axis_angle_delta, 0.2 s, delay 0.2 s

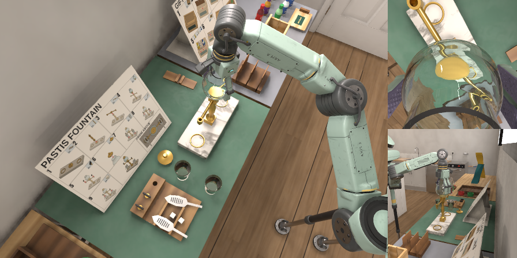R 735 -271 268, -1 0 -100, 77 -64 0, 98. Base. Camera 668 232 961, 11 -42 -90, -94 -34 4

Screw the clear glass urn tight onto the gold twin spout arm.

position: 0.2 0.2 0.0; rotation: 0.00 -0.01 -1.00 49.5; gripper: 8.9
base: 0.0 0.0 0.0
